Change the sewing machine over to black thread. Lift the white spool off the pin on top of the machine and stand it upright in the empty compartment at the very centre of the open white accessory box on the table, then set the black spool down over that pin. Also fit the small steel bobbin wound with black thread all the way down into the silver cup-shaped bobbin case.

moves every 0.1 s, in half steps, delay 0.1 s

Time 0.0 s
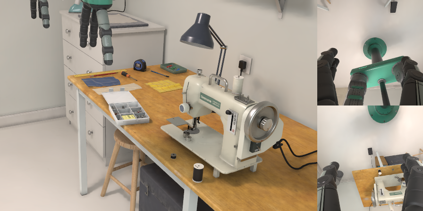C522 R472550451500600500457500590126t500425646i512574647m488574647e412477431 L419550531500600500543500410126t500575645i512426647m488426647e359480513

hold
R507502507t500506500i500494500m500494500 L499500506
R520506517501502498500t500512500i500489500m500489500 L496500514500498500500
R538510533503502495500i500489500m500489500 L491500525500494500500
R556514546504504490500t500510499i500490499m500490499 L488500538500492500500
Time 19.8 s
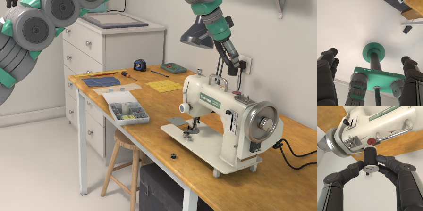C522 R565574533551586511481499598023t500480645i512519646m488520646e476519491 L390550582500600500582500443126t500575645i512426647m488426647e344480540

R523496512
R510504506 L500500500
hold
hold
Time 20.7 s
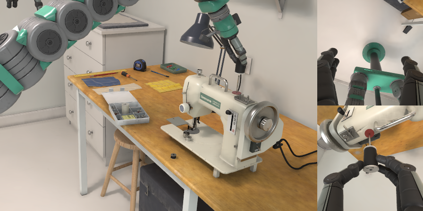C522 R568574535552585511481499598023t500480645i512519646m488520646e479522493 L390550582500600500582500443126t500575645i512426647m488426647e344480541

R498506499
R500504500
R502504501
R502506501
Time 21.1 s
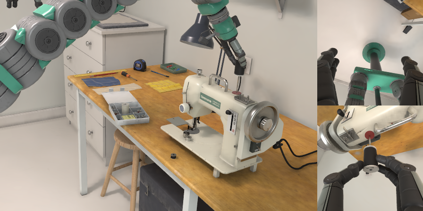C522 R567575535552585511481499598023t500480645i512519646m488520646e478522493 L390550582500600499582500443126t500575645i512426647m488426647e344480541

R500506500
R500504500
hold
hold
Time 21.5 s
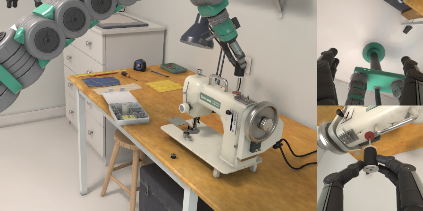C522 R567576535552585511481499598023t500480645i512519646m488520646e478522493 L390550582500600500582500443126t500575645i512426647m488426647e344480541

hold
R500518500
R500536500
R498550499
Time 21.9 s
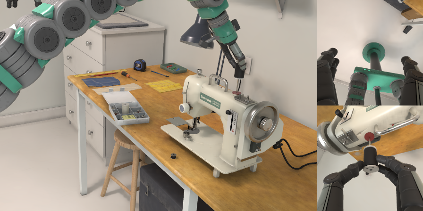C522 R567580535552585511481499598023t500480645i512519646m488520646e478523493 L390550582500600499582500443126t500575645i512426647m488426647e344480541

R500554500
R500544500
R498530499
R500512500
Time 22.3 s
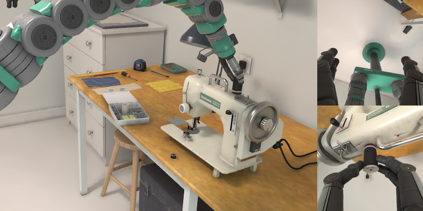C522 R567589535552585511481499598023t500480645i512519646m488520646e478525493 L390550582500600499582500443126t500575645i512426647m488426647e344480541

hold
hold
Ri500491498
Rt500502501i500500501m500498501
Rt500482506i500517505m500514504
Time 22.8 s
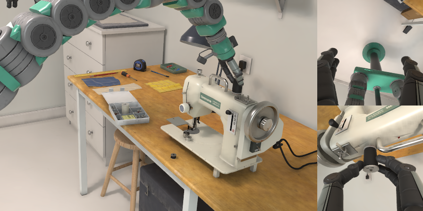C522 R567590535552585511481499598024t500479645i512520647m488520647e478525493 L390550582500600499582500443126t500575645i512426647m488426647e344480541

Rt500464505i500542503m500536504
Rt500453500i500549499m500543501
Rt500462496i500534497m500534498
Rt500476495i500521496m500522496
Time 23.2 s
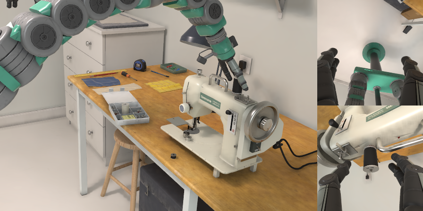C522 R567590535552585511481499598108t500437649i512564649m488559650e478525493 L390550582500600500582500443126t500575645i512426647m488426647e344480541

Ri500510497m500515496
Rt500496499
Rt500497499
R500498500t500502499i500498499m500498499
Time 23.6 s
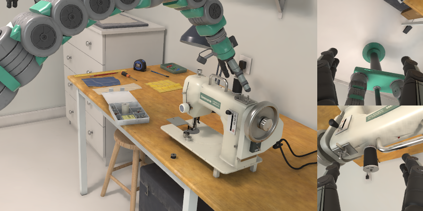C522 R567590535552585511481499598126t500426646i512573647m488573647e478525493 L390550582500600499582500443126t500575645i512426647m488426647e344480541

R500486500t500508499i500492500m500491500
R498476499t500511500i500488500m500488500
R490472496499500502500t500511500i500488500m500489500
R478474494500498504500t500509500i500489500m500489500
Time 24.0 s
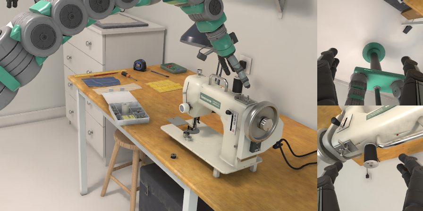C522 R566586534552585511481499598109t500436646i512562647m488562647e477523492 L390550582500600499582500443126t500575645i512426647m488426647e344480541

R464482490499496506500t500507500i500489500m500489500
R453486485499496506500t500505500i500489500m500489500
R446492488497496508500t500505500i500489500m500489500
R447502491496494510500t500506499i500489496m500489496
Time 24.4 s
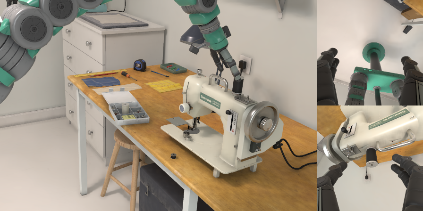C522 R557583531547587511478499598089t500444646i512549647m488549647e471516489 L390550582500600499582500443126t500575645i512426647m488426647e344480541

R448508496498494511500t500508499i500488491m500489491
R447514498498494511500t500509499i500488486m500488486
R451524500496494510500t500509497i500488487m500488487
R456528503496494510500t500509494i500489492m500489492
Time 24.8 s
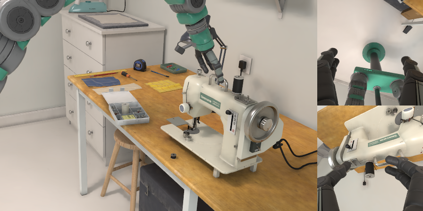C522 R545586531541590512473499596063t500454645i512534634m488534634e465512488 L390550582500600499582500443126t500575645i512426647m488426647e344480541

R456534506497492512500t500509491i500489496m500489496
R459538510496492514500t500510488i500491499
R462544512496492514500t500511489m500494499
R464550513494490513500t500509493i500497500
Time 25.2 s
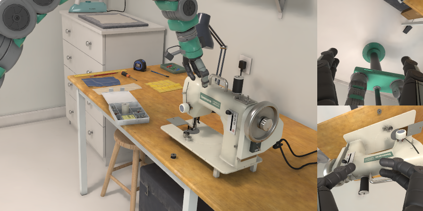C522 R536595533532594511468499595040t500466633i512523631m488523631e464513489 L390550582500600499582500443126t500575645i512426647m488426647e344480541

R466558514494490513500t500507497
R470564514495492516500t500506499
R474568515495492516500t500506500
R476572516493490515500
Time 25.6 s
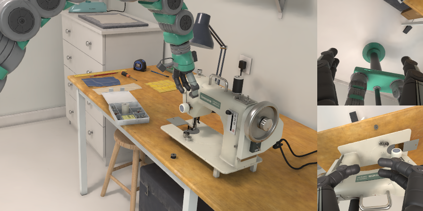C522 R529608536521597509461499592030t500475629i512522631m488522630e467519493 L390550582500600500582500443126t500575645i512426647m488426647e344480540

R479576515493488515500
R483580516493488515500
R486582515493490515500
R488584511492490514500
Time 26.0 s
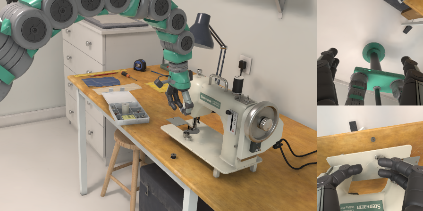C522 R525626539509599505454500589028t500477629i512522631m488522630e473531500 L390550582500600500582500443126t500575645i512426647m488426647e344480540

R494582510494492510500
R495584509495494511500
R497578505496494510500
R498570503497494505500
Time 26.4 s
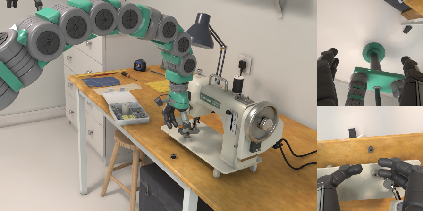C522 R523644541501600501449500586028t500477629i512522631m488522630e479544505 L390550582500600500582500443126t500575645i512426647m488426647e344480540

R499556502
R499534502
R500514500
hold
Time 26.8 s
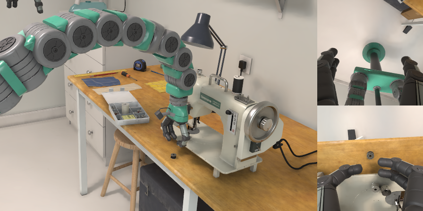C522 R523652541500600500448500585028t500477629i512522631m488522630e481550507 L390550582500600500582500443126t500575645i512426647m488426647e344480541

hold
R498502499
R498514499
R497528501
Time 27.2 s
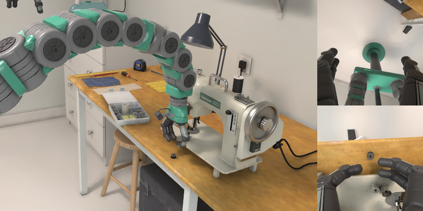C522 R523654541500600500448500585028t500477629i512522631m488522630e481550507 L390550582500600500582500443126t500575645i512426647m488426647e344480541

R497542501
R497550501
R498544499
R500530500
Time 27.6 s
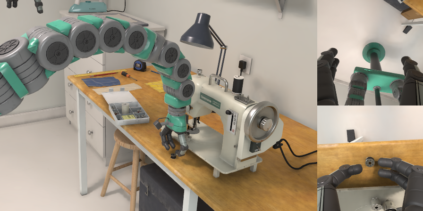C522 R522663541500600500448500585028t500477629i512522631m488522630e482556508 L390550582500600500582500443126t500575645i512426647m488426647e344480541

R500514500
hold
hold
hold
Rt500503500i500495500m500495500
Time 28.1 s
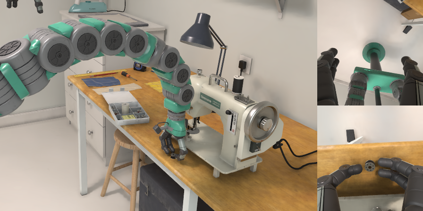C522 R522665541500600500448500585028t500477629i512522631m488522630e483558509 L390550582500600500582500443126t500575645i512426647m488426647e344480541

hold
Rt500503500i500495500
Rt500503500i500495500m500495500
Rt500503500i500495500m500495500
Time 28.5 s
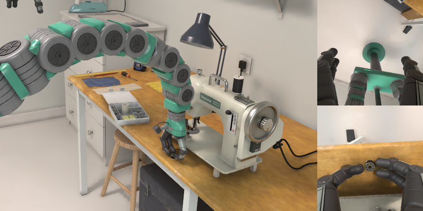C522 R522665541500600500448500585020t500480630i512517631m488517630e483558509 L390550582500600499582500443126t500575645i512426647m488426647e344480541

Rt500503500i500495500m500495500
Rt500504500i500495500m500495500
Rt500504500i500495500m500495500
Rt500501500i500495500m500495500
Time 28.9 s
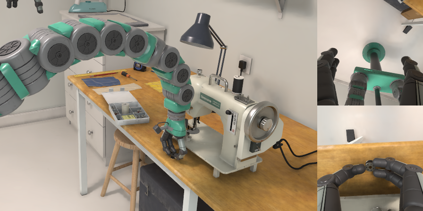C522 R522665541500600500448500585011t500484630i512511631m488512631e483557509 L390550582500600500582500443126t500575645i512426647m488426647e344480541

Rt500500499i500499499m500500499
Rt500502497i500499498m500498498
Rm500499498
Rt500504499i500498500m500497499
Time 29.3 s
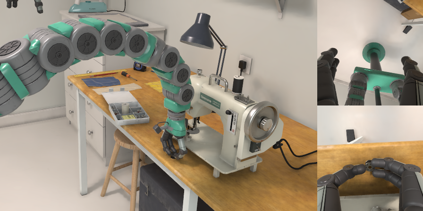C522 R522665541500600500448500585009t500484628i512510630m488511630e483557509 L390550582500600500582500443126t500575645i512426647m488426647e344480541

Ri500498500
Rm500496499
Ri500497499
Rt500503499
R500496500m500496498
R500486500501500498500
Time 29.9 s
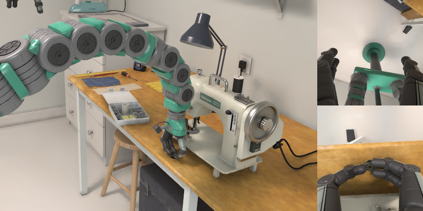C522 R522664541500600500448500585009t500485629i512509630m488511631e483557509 L390550582500600499582500443126t500575645i512426647m488426647e344480541

R499472502503500495500t500505498i500497499m500495497
R500462504506500490500m500494497
R501458510507500485500
R500458514508500484500
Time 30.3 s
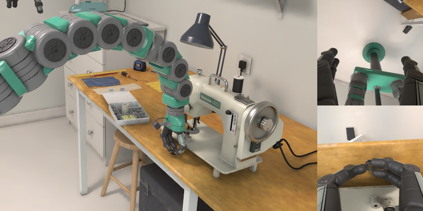C522 R523658542506600504448500585008t500485630i512509631m488511631e478550507 L390550582500600499582500443126t500575645i512426647m488426647e344480541

R499464516509500482500
R502464520511500479500
R502464523513500480500
R504466524513500480500
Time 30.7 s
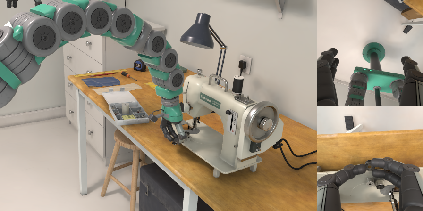C522 R523650546520597510448502585008t500485630i512509631m488511631e470542506 L390550582500600499582500443126t500575645i512426647m488426647e344480541

R506470525510500480500
R507472523509500482500
R513472525511500483500
R517476525509500485500
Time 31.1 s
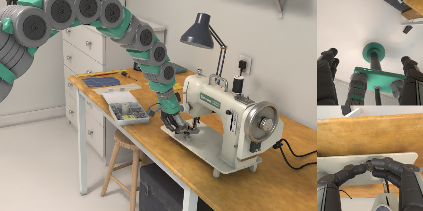C522 R525643551534592518448502586008t500485630i512509631m488511631e464538507 L390550582500600499582500443126t500575645i512426647m488426647e344480541

R522482525506500487500
R522490521504500490500
R518496516
hold
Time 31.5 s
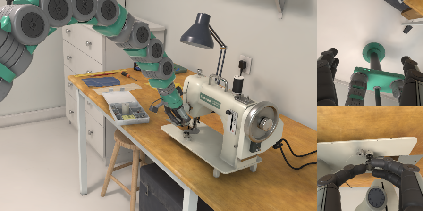C522 R530639557541589521448503586008t500485630i512509631m488511631e463539509 L390550582500600500582500443126t500575645i512426647m488426647e344480540

hold
hold
R506504501501502498500
R512512503500502496500
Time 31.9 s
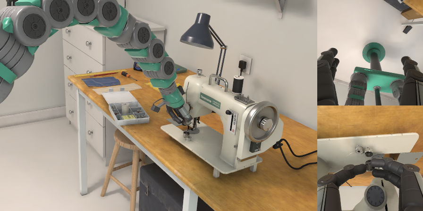C522 R530639557542588522449503586008t500485630i512509631m488511631e463540509 L390550582500600500582500443126t500575645i512426647m488426647e344480541

R513520501
R512524500500502496500
R506524501
R502522501
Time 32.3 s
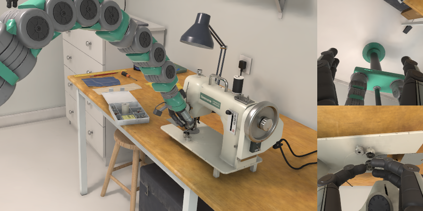C522 R533644558545587521450505586008t500485630i512509631m488511631e464544511 L390550582500600500582500443126t500575645i512426647m488426647e344480541

R501514498
hold
R498502499
hold
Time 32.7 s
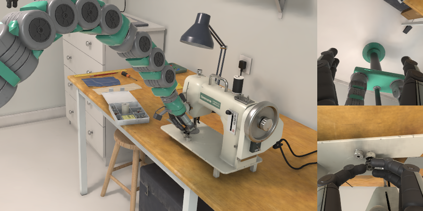C522 R533646558545587521450505586008t500485630i512509631m488511631e464545512 L390550582500600500582500443126t500575645i512426647m488426647e344480541

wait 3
R500504500
R498506499
R497504498
R497504498
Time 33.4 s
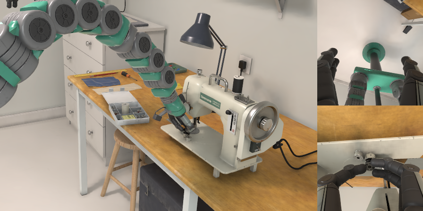C522 R533647557545587521450505586008t500485630i512509631m488511631e464546512 L390550582500600499582500443126t500575645i512426647m488426647e344480541

R497504498
R494504499499502502500
R492502502497506505500
R491500504496508507500
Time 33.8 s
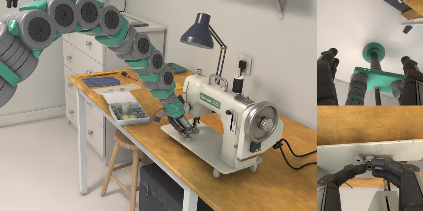C522 R532648557544587520451505587008t500485630i512509631m488511631e464546513 L390550582500600500582500443126t500575645i512426647m488426647e344480541

R491500504495508509500
R491502504495508509500
R489502503495510509500
R490500505496510507500
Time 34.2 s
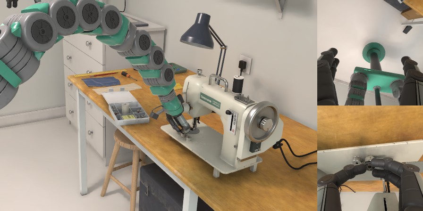C522 R529648557540591514456505590008t500485630i512509631m488511631e464547515 L390550582500600500582500443126t500575645i512426647m488426647e344480541

R490500505496508507500
R492500505497508508500
R491500504497510508500
R491500504496510507500
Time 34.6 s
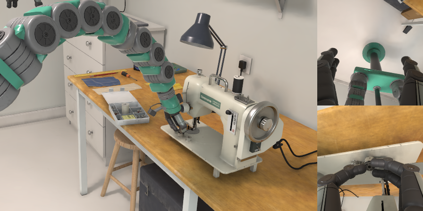C522 R527649558535593509462505593008t500485630i512509631m488511631e465548517 L390550582500600500582500443126t500575645i512426647m488426647e344480541

R492498505497508508500
R492498502496510510500
R492502502496510510500
R491502504497508508500
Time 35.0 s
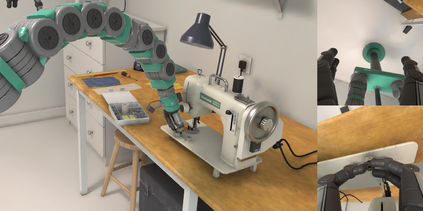C522 R525648559530595504469506595008t500485630i512509631m488511631e466549518 L390550582500600500582500443126t500575645i512426647m488426647e344480540

R491500504497508508500
R495498504499508506500t500506497i500498500m500493496
R499500502
R502502501499500502500
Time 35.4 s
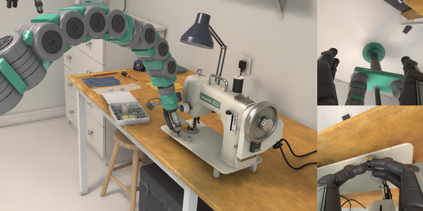C522 R524648560526597501474505597008t500485630i512509631m488511631e467550519 L390550582500600500582500443126t500575645i512426647m488426647e344480541

R502504501t500505497m500494496
R503504499499500502500t500504498i500499500m500495497
R503502499
R502502501499500502500
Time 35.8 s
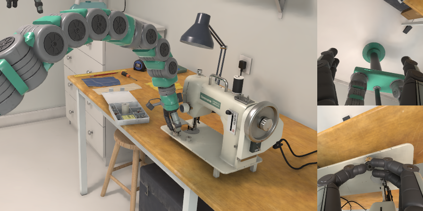C522 R524649560524597501474506596008t500485630i512509631m488511631e468551519 L390550582500600500582500443126t500575645i512426647m488426647e344480541

hold
hold
Rt500505497i500498499m500494497
Rt500506497
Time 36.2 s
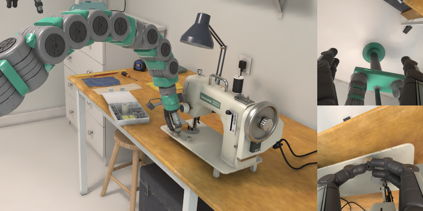C522 R524649560524597500474506596008t500485630i512509631m488510630e469551519 L390550582500600500582500443126t500575645i512426647m488426647e344480541

hold
hold
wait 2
Rt500503499i500499500m500497499
Rt500499500i500501500m500500501
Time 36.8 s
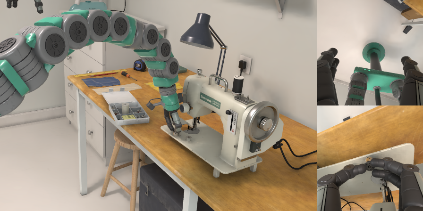C522 R524649560524597500474506596008t500485630i512509631m488510630e469551519 L390550582500600499582500443126t500575645i512426647m488426647e344480541

Rm500501500
Rt500498500i500502500m500502500
Rt500497500i500503500m500503500
Rt500495500i500507500m500506500
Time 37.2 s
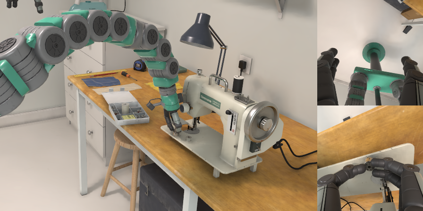C522 R524649560524597500474506596010t500483630i512510631m488511631e469551519 L390550582500600500582500443126t500575645i512426647m488426647e344480541

Rt500492500i500512500m500510500
Rt500495499
hold
hold
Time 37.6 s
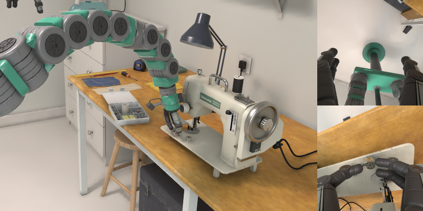C522 R524649560524597500474506596027t500476630i512520631m488520631e469551519 L390550582500600499582500443126t500575645i512426647m488426647e344480541

hold
hold
R498490499
R494476499501500498500
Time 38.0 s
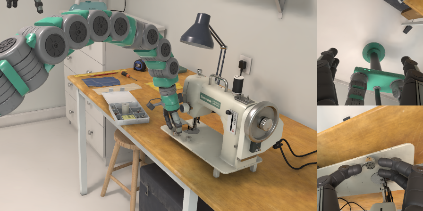C522 R524648560524597500474506596029t500476629i512522631m488522631e469550519 L390550582500600499582500443126t500575645i512426647m488426647e344480541

R487458494503500495500
R480440487504500490500
R474434481502500489500
R471430482502500489500
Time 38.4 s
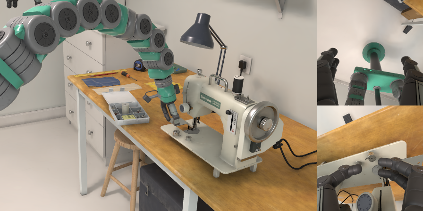C522 R520636557530595503474505597029t500476629i512522631m488522631e460539516 L390550582500600499582500443126t500575645i512426647m488426647e344480541

R473444483500500493500
R480456487
R489478491
hold
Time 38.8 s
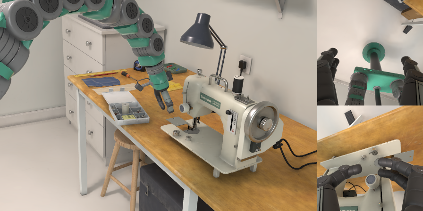C522 R516627554533594503474506597029t500476629i512522631m488522631e452531513 L390550582500600499582500443126t500575645i512426647m488426647e344480541

R498500499500500500500
hold
hold
hold
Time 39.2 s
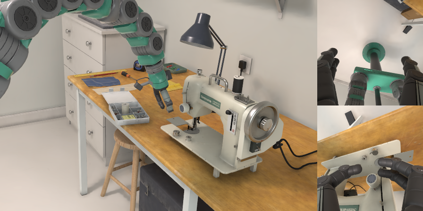C522 R515627554533594503474506597029t500476629i512522631m488522631e452530513 L390550582500600500582500443126t500575645i512426647m488426647e344480541

hold
hold
hold
hold
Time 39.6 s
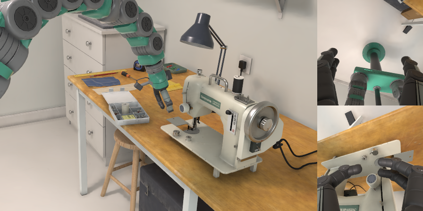C522 R515627554533594503474506597029t500476629i512522631m488522631e452530513 L390550582500600500582500443126t500575645i512426647m488426647e344480541

hold
hold
hold
hold
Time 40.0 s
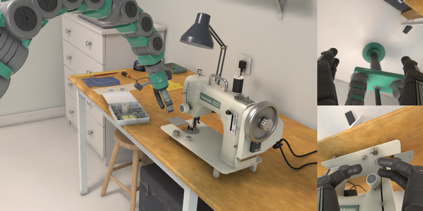C522 R515627554533594503474506597029t500476629i512522631m488522631e452530513 L390550582500600500582500443126t500575645i512426647m488426647e344480541

done
